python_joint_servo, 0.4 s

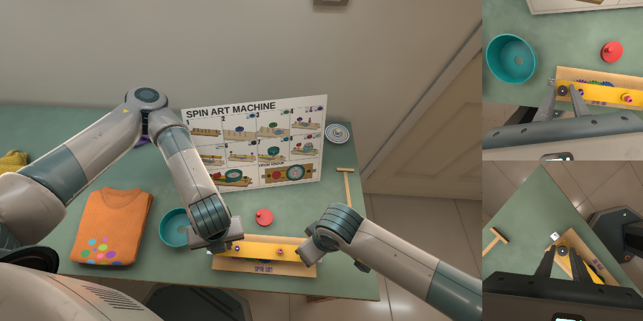R joints 80 50 -99 131 -106 82 -163, 440 -219 65, 0 0 -100, -92 39 0, 35. L joints 73 14 -97 135 -109 94 165, 327 6 63, 0 0 -100, 68 -73 0, 35. Torso joints 632. Base. Camera 217 -143 832, 43 27 -86, 52 -86 -2
right.servo_j([1.404, 0.865, -1.733, 2.294, -1.851, 1.426, -2.854])
right.gripper.move(0.035)
left.servo_j([1.282, 0.239, -1.697, 2.358, -1.907, 1.633, 2.875])
left.gripper.move(0.035)
torso.move(0.632)
base.move(0.000, 0.000, 0.000)

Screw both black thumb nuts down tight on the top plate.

right.servo_j([1.400, 0.865, -1.729, 2.293, -1.850, 1.431, -2.806])
right.gripper.move(0.000)
left.servo_j([1.285, 0.239, -1.702, 2.357, -1.906, 1.627, 2.837])
left.gripper.move(0.000)
